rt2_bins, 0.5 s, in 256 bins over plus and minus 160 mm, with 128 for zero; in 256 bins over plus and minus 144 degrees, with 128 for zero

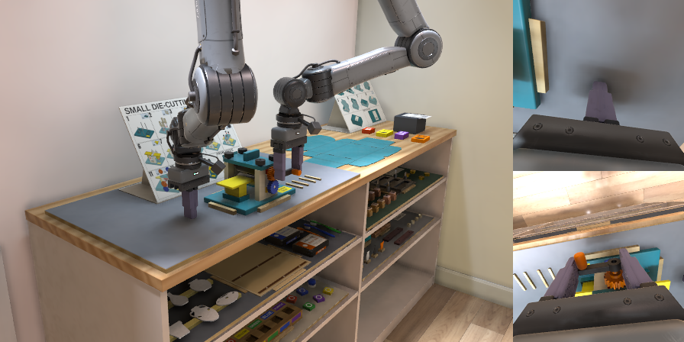R 130 -124 945, 0 0 -100, 0 100 0, 65. L 269 97 864, 0 0 -100, 0 100 0, 0. Base. Camera -541 831 1307, 60 -74 -30, -77 -63 0

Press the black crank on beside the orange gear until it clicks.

0 128 129 130 128 128 128 105 128 128 128 128 128 128 254 128 128 128
